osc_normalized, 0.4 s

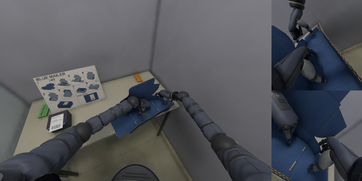R 651 -170 53, 16 18 -97, 74 63 24, 50, tips 15 3 125, 14 93 125, 6 44 74, -10 40 66, -22 39 60. L 556 -46 16, 7 3 -100, -59 81 -2, 63, tips 18 9 123, 16 -96 126, 6 -44 75, -10 -40 66, -21 -39 60. Base. Camera 128 4 704, 69 4 -73, 5 -100 0

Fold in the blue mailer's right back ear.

[-0.182, 0.163, 0.039, -0.057, 0.024, -0.009, -0.01, 0.000, 0.000, 0.000, 0.005, -0.007, -0.004, 0.000, 0.000, 0.000, 0.000, 0.000, 0.000, 0.000, 0.000, 0.000, 0.000, 0.000, 0.000, 0.000, 0.000, 0.000, -0.26, 0.000, 0.000, 0.000, 0.001, -0.010, -0.004, 0.000, 0.000, 0.000, 0.000, 0.000, 0.000, 0.000, 0.000, 0.000, 0.000, 0.000, 0.000]
